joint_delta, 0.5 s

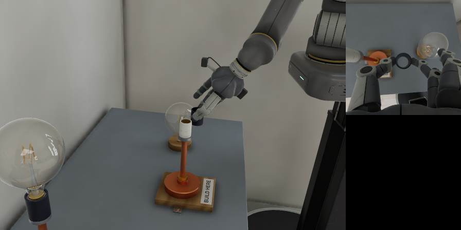R joints -65 27 -33 143 59 -18 88, 481 136 221, 56 -14 -82, -22 -97 1, 35, tips 0 -30 175, 30 95 176, 0 28 178, -30 95 176. Torso joints 872. Base. Camera 543 1070 656, 2 -90 -44, -100 -4 4

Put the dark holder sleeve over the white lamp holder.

R691378642466128580467485t500511497i500500500m500482495r500500500 B500500500
